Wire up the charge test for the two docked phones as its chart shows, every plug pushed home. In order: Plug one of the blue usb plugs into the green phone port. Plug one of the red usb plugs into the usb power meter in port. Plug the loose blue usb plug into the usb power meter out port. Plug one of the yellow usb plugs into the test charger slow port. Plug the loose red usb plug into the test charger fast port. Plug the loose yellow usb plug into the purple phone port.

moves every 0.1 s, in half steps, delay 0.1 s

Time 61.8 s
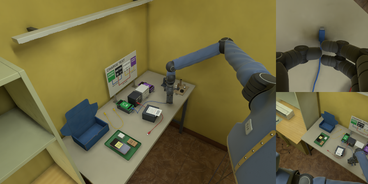C537 R559750541500600500495500400008t500483659i515513660m485514660e658624551

hold
Ri500507500
hold
hold
hold
R501506498t500503500i500499500m500499500
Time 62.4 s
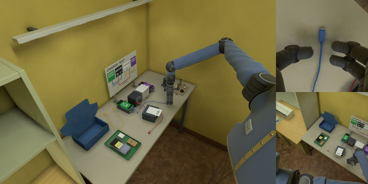C537 R559750541500600500495500400031t500472659i515526661m485526661e658624551

R503516499t500504499i500498499m500498499
R503522499t500504500i500496500m500496500
R503524497t500501499i500499499m500499499
R501518496t500502499i500498499m500498499
R501510496t500498500i500499500m500499500
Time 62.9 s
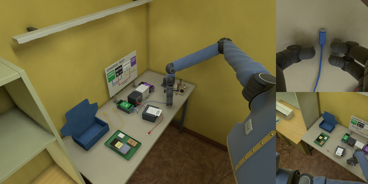C537 R559756541501600500495500400025t500476658i515524660m485523660e656625551

R501504496t500500499i500498500m500498500
Rt500501501i500498501
Rt500501500i500499500m500499500
Rt500502501i500497500m500497500
Rt500504500i500495500m500496500
Rm500495500
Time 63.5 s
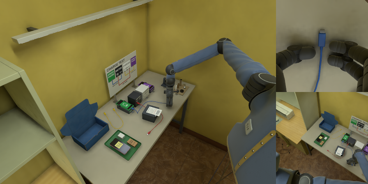C537 R559757541500600500495500400021t500477658i515521660m485520660e656625551

Rt500504500i500495500m500495500
Rt500503500i500495500m500495500
Rt500503500i500495500m500495500
Rt500503500i500495500m500495500
Rt500504500i500495500m500495500
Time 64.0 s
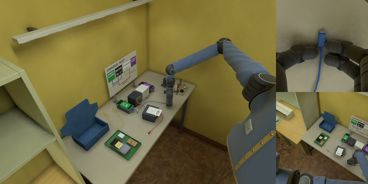C537 R559757541500600500495500400008t500483658i515513660m485513660e656625551

Rt500504500i500495500m500495500
Rt500504500i500495500m500496500
Rt500500499i500499500m500501500
Rt500501498i500498498m500500499
R503496499t500504498i500496498m500498499
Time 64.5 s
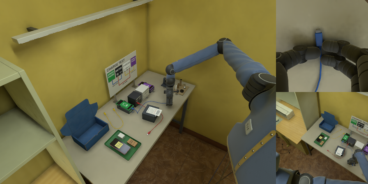C537 R559757541500600500495500400001t500485659i515509661m485509660e656625551

R503490499
R501482498
R501474496
R501468496
R501472498
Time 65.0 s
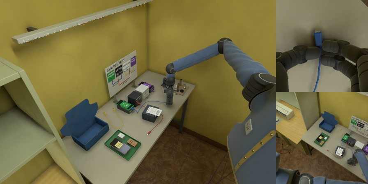C537 R559753541500600500495500400000t500486659i515509660m485507659e658625551

R501478498
R501486498
hold
hold
hold
hold
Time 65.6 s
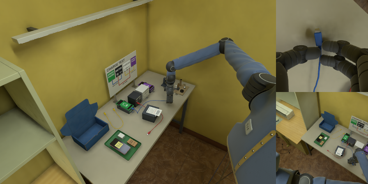C537 R559750541500600500495500400000t500486659i515509660m485507659e658624551

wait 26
R499478497503496503500
R495458496507490505500
R486448493512474509500
R474452489519458511500
R466460488524446511500
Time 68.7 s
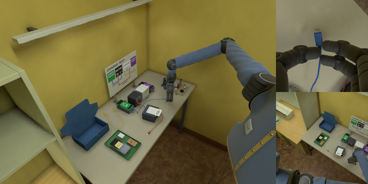C537 R556742540494600507509507401000t500486659i515509660m485507659e663624551

R460472487526440510500
R455482488526436505500
R457488489525434501500
R458492487524434498500
R454496487521434495500e473494505
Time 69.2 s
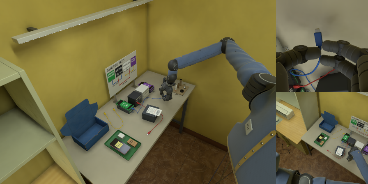C537 R544736538481596522562530427000t500486659i515509660m485507659e658624551

R454500487518434492500e464490504
R453502489517434489500e461492503
R450504490515432488500e459492502
R450508490512432485500
R450508492508432484500
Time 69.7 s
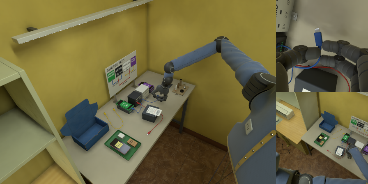C537 R530738536475594523595529484000t500486659i515509660m485507659e646621552

R450512492504432482500
R449512494499434485500
R448514496495434483500
R451516501493438485500e430492494
R450518503490446488500e431488492
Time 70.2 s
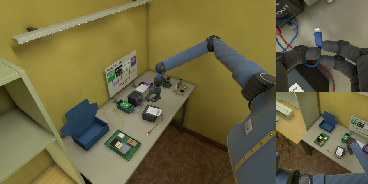C537 R516743534481598508588513546000t500486659i515509660m485507659e628619551

R457514506490460492500
R468510507491472495500
R476506508495482496500
R483504506498492499500
R490500503500498500500
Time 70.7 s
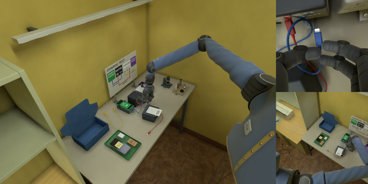C537 R506747536487599496571512569000t500486659i515509660m485507659e616617549

hold
hold
hold
R495496502501500498500
R489496507499500497500
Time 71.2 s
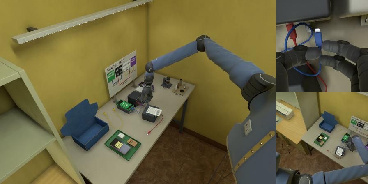C537 R505747537487599496571512569000t500486659i515509660m485507659e614617549

R492496505496500499500
R496496505494500500500
R497494503493500502500
R497494503490500505500
R495494502487500506500
